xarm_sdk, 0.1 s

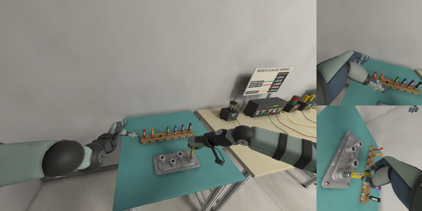R 476 -277 139, 30 -18 -94, 50 86 0, 4, tips 13 28 104, 13 51 105, 6 37 53, -9 35 47. L 503 38 313, 46 -74 -49, -86 -50 -5, 81, tips 13 10 103, 18 -89 104, 3 -89 105, -11 -90 102. Base. Camera 142 -18 644, 84 -16 -52, -18 -98 0
right.set_servo_cartesian([476.3, -276.6, 139.3, -179.9, 20.6, 149.7])
right.set_gripper_position(41)
right.move_thumb(12.8, 27.5, 104.1)
right.move_index(13.0, 51.0, 104.7)
right.move_middle(5.6, 37.0, 53.1)
right.move_ring(-8.6, 35.4, 47.0)
left.set_servo_cartesian([503.2, 37.6, 312.7, -174.7, -60.4, -64.5])
left.set_gripper_position(850)
left.move_thumb(12.6, 10.3, 103.3)
left.move_index(17.8, -89.0, 104.3)
left.move_middle(3.3, -89.5, 105.3)
left.move_ring(-10.6, -90.1, 102.1)
base.move(0.0, 0.0, 0.0)

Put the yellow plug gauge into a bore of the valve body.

right.set_servo_cartesian([476.7, -276.3, 136.3, -179.9, 20.6, 149.7])
right.set_gripper_position(0)
right.move_thumb(14.3, 42.8, 98.4)
right.move_index(15.7, 36.6, 99.4)
right.move_middle(5.5, 37.0, 53.0)
right.move_ring(-8.6, 35.1, 47.7)
left.set_servo_cartesian([503.4, 37.6, 312.7, -174.6, -60.4, -64.6])
base.move(0.2, -0.1, 0.0)
